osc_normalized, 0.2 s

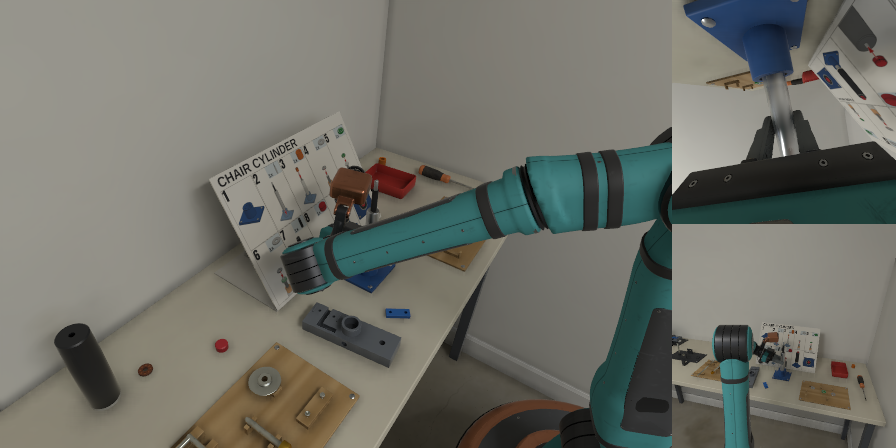R 602 134 891, 28 -91 -29, 96 29 0, 27. Base. Camera 94 648 1455, 62 -51 -60, -62 -79 3

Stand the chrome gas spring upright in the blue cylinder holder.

[0.002, -0.003, -0.007, 0.000, 0.000, 0.000, 0.16, 0.000, 0.000, 0.000]
